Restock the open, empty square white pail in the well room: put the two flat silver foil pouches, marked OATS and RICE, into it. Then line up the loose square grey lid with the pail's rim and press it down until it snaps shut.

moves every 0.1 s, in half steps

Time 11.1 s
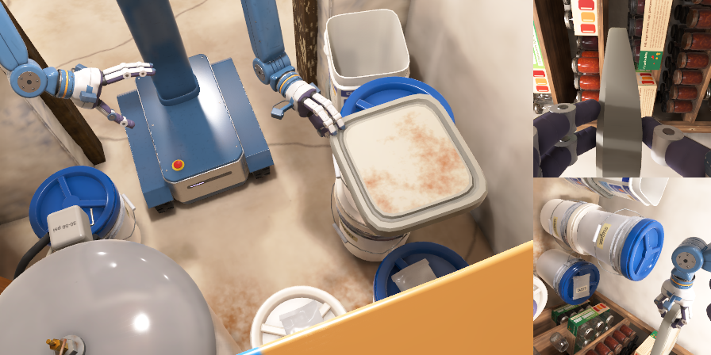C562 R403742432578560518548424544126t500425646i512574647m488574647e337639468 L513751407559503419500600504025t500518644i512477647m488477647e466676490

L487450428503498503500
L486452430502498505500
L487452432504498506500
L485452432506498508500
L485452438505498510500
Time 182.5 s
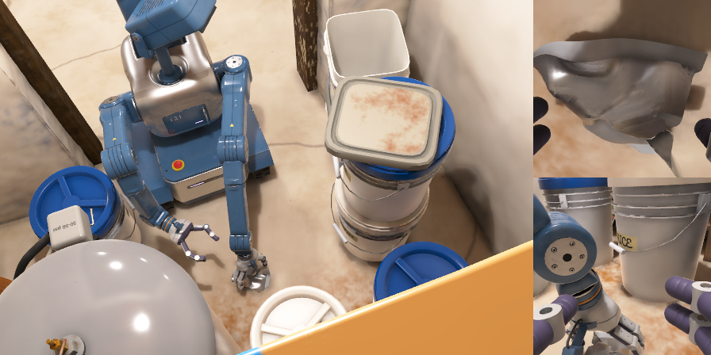C562 R407939415585520451450500414066t500458646i512540646m488540646e353847456 L439993407505598481571510570112t500565646i512436647m488436647e434881481

L501532504
L499518504
hold
hold
L499498504
hold
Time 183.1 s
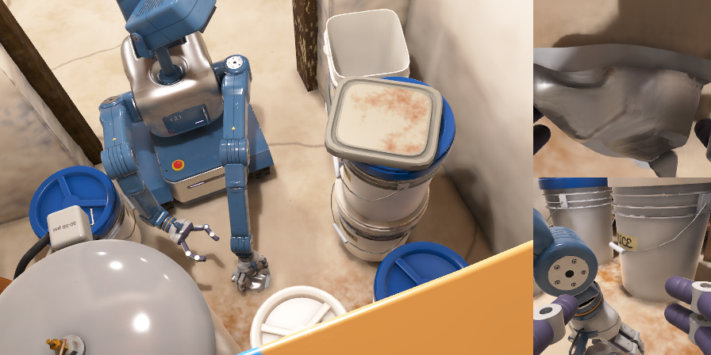C562 R407939415585520451450500414066t500458646i512540646m488540646e353847456 L439997407505598480571510570112t500565646i512436647m488436647e435886481

L499500504
L499504504
L501506504
L501506504
L499506504
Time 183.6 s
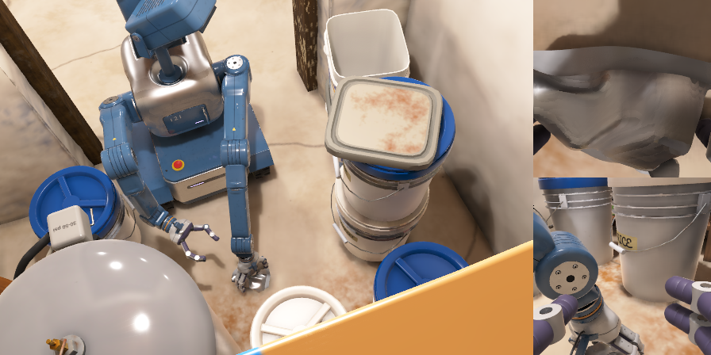C562 R407939415585520451450500414066t500458646i512540646m488540646e353847456 L439999407505598480571510570112t500565646i512436647m488436647e435888481

L499506504
hold
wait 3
Lt500496500i500503500m500503500
Lt500494500i500504500m500504500
Li500504500m500504500
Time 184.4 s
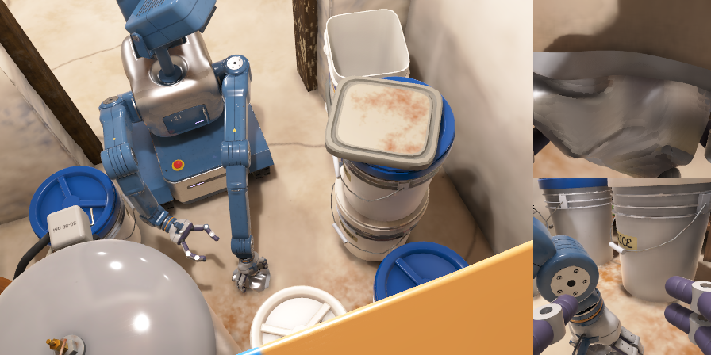C562 R407939415585520451450500414066t500458646i512540646m488540646e353847456 L439999407505598480571510570106t500562646i512439647m488439647e435889482

Li500504500m500505500
Li500504500m500505500
Lt500499500i500504500m500505500
Lt500503500i500504500m500505500
Li500504500m500505500
Li500504500m500505500
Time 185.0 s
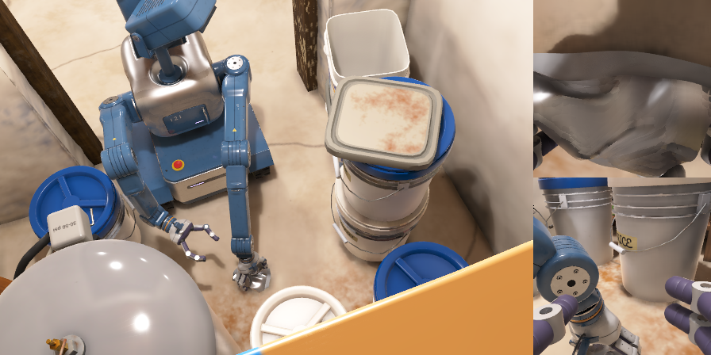C562 R407939415585520451450500414066t500458646i512540646m488540646e353847456 L439999407505598480571510570098t500561646i512445647m488447647e435889482

Li500505500m500505500
Li500505500m500505500
Li500505500m500505500
Li500505500m500505500
Li500505500m500505500
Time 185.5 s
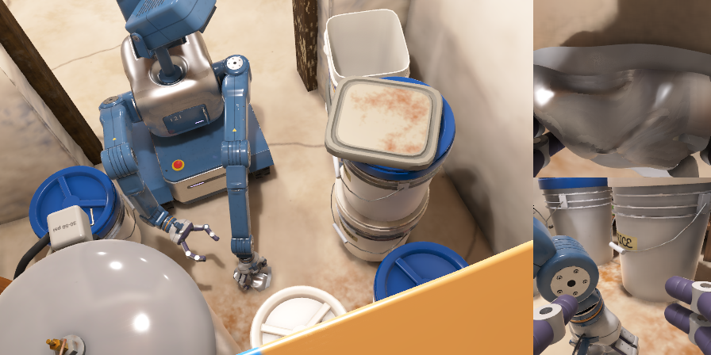C562 R407939415585520451450500414066t500458646i512540646m488540646e353847456 L439999407505598480571510570092t500562646i512452647m488455647e435889482

Li500505500m500505500
Li500505500m500505500
Li500505500m500505500
Li500505500m500505500
Li500505500m500505500
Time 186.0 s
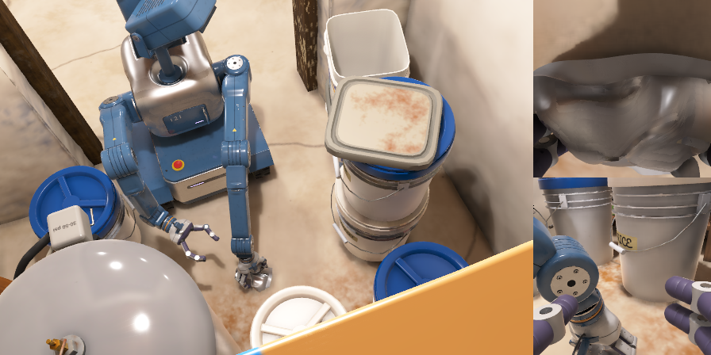C562 R407939415585520451450500414066t500458646i512540646m488540646e353847456 L439999407505598480571510570084t500562646i512460647m488462647e435889482

Li500505500m500505500
Li500505500m500505500
Li500505500m500505500
Li500505500m500505500
Li500505500m500505500
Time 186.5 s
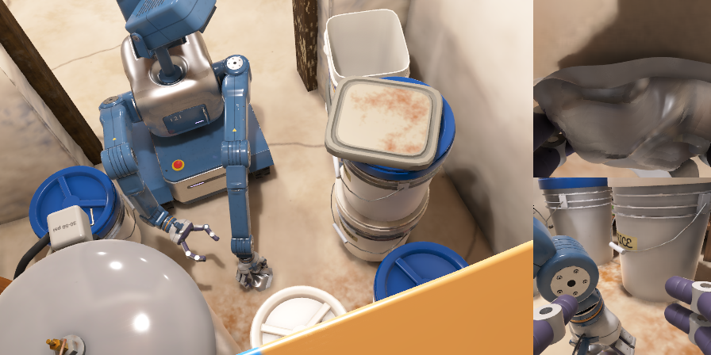C562 R407939415585520451450500414066t500458646i512540646m488540646e353847456 L439999407505598480571510570078t500562646i512466647m488469647e435889482

Li500505500m500505500
Li500505500m500505500
Li500505500m500505500
Li500506500m500505500
Li500506500m500506500
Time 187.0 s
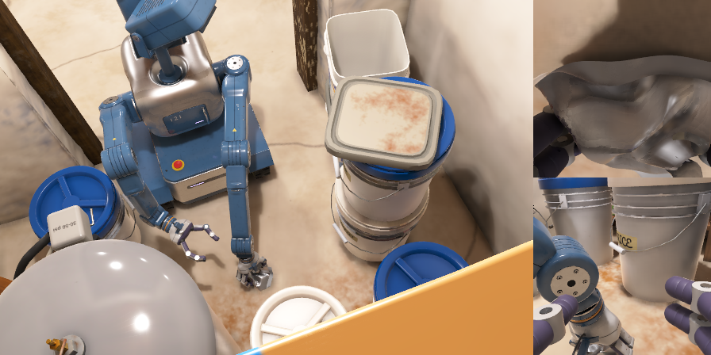C562 R407939415585520451450500414066t500458646i512540646m488540646e353847456 L439999407505598480571510570071t500562646i512473647m488476647e435889482

Li500506500m500506500
Li500506500m500506500
Li500506500m500506500
Li500506500m500506500
Li500506500m500506500
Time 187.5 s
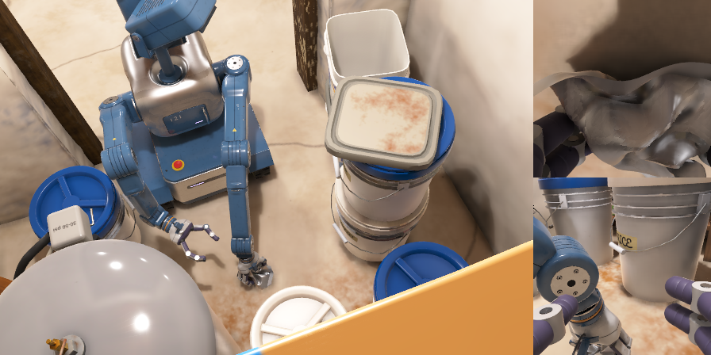C562 R407939415585520451450500414066t500458646i512540646m488540646e353847456 L439999407505598480571510570063t500562646i512481647m488484647e435889482

Li500506500m500506500
Li500507499m500507499
Li500507499m500507499
Li500506500m500506500
Li500505500m500506500
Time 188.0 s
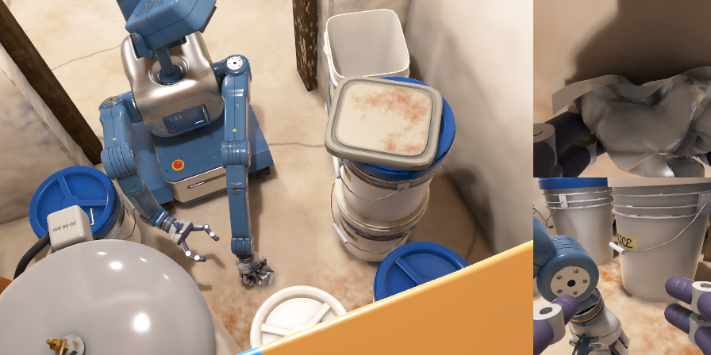C562 R407939415585520451450500414066t500458646i512540646m488540646e353847456 L439999407505598480571510570055t500562646i512489647m488492647e435889482

Li500505500m500506500
Li500506500m500507500
Li500506500
Li500506499m500504499
Lt500488500i500503498m500504498
